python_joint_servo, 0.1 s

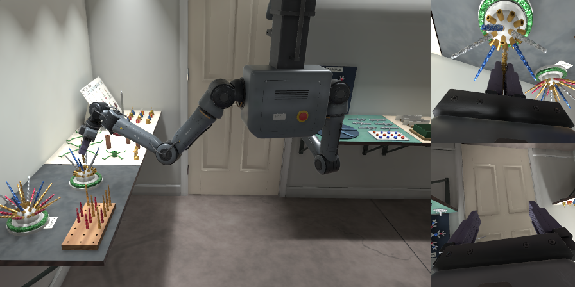R joints -6 4 -9 126 -3 -69 4, 522 -182 912, 77 10 -63, -16 99 -3, 94. L joints 2 35 65 87 -6 -98 37, 201 846 930, -6 43 -90, -99 -14 0, 10. Torso joints 388. Base. Camera -1327 516 1594, 91 -17 -39, -17 -99 3
right.servo_j([-0.097, 0.077, -0.149, 2.199, -0.048, -1.197, 0.065])
right.gripper.move(0.094)
left.servo_j([0.030, 0.606, 1.141, 1.523, -0.107, -1.704, 0.645])
left.gripper.move(0.010)
torso.move(0.388)
base.move(0.000, 0.000, 0.000)

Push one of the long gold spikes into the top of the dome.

right.servo_j([-0.097, 0.075, -0.147, 2.199, -0.050, -1.197, 0.065])
left.servo_j([0.049, 0.609, 1.134, 1.492, -0.113, -1.683, 0.634])
left.gripper.move(0.000)
